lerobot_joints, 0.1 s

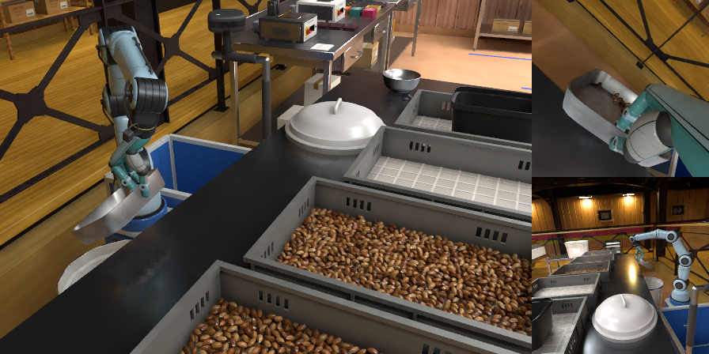R joints -47 -8 30 76 -14 96 131, 631 340 1019, -5 29 -95, 9 -95 -30, 0, tips 18 45 148, 26 61 150, 5 60 146, -15 60 144, -33 67 130. Camera 1512 1085 1657, -80 -36 -47, -41 91 -1
{"j1.pos": -46.7, "j2.pos": -7.8, "j3.pos": 29.9, "j4.pos": 75.7, "j5.pos": -13.9, "j6.pos": 96.4, "j7.pos": 130.9, "grip.pos": 0, "thumb_x.pos": 18.0, "thumb_y.pos": 45.0, "thumb_z.pos": 148.1, "index_x.pos": 26.3, "index_y.pos": 60.9, "index_z.pos": 149.8, "middle_x.pos": 5.1, "middle_y.pos": 60.5, "middle_z.pos": 146.3, "ring_x.pos": -14.8, "ring_y.pos": 60.2, "ring_z.pos": 143.8, "little_x.pos": -32.8, "little_y.pos": 67.0, "little_z.pos": 129.9}

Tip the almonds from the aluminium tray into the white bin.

{"j1.pos": -39.2, "j2.pos": -12.3, "j3.pos": 31.5, "j4.pos": 79.0, "j5.pos": -4.9, "j6.pos": 88.6, "j7.pos": 128.7, "grip.pos": 0, "thumb_x.pos": 20.4, "thumb_y.pos": 74.3, "thumb_z.pos": 135.6, "index_x.pos": 24.4, "index_y.pos": 49.4, "index_z.pos": 146.1, "middle_x.pos": 5.5, "middle_y.pos": 56.3, "middle_z.pos": 144.2, "ring_x.pos": -14.2, "ring_y.pos": 56.5, "ring_z.pos": 142.1, "little_x.pos": -32.7, "little_y.pos": 67.4, "little_z.pos": 129.9}
